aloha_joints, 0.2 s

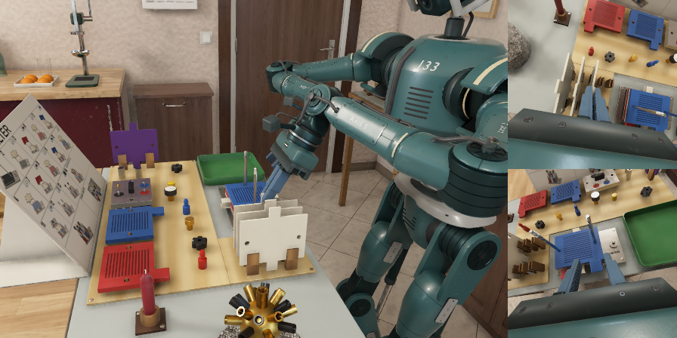R joints 76 34 -94 136 30 -98 -81, 412 -84 109, 71 1 -71, 1 -100 -1, 41. L joints 81 44 -80 118 58 -87 72, 494 152 141, 49 0 -87, 1 -100 0, 3. Torso joints 464. Base. Camera 697 840 522, -22 -88 -41, -97 23 2
[1.419, 0.768, -1.398, 2.051, 1.011, -1.525, 1.264, 0.02, 1.335, 0.585, -1.634, 2.370, 0.520, -1.717, -1.417, 0.38, 0.464, 0.000, 0.000, 0.000]

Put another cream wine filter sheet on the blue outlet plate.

[1.444, 0.765, -1.384, 2.049, 1.043, -1.543, 1.260, 0.00, 1.375, 0.603, -1.587, 2.286, 0.584, -1.646, -1.495, 0.40, 0.465, 0.000, 0.000, 0.000]
